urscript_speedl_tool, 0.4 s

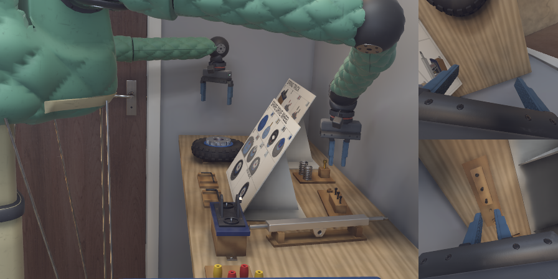R 387 458 1585, -1 100 0, -99 -1 12, 24. L 42 409 2248, 0 100 0, -85 0 52, 110. Base. Camera 591, 1 25 97, 100 -3 0

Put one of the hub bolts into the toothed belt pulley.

speedl(in_tool([0.011, -0.010, 0.088, 0.01, 0.00, -0.18]), a=5) # right
rq_move(199) # right
speedl(in_tool([0.000, 0.000, 0.000, 0.00, 0.00, 0.00]), a=5) # left
rq_move(0) # left
set_base([0.000, 0.000, 0.000])
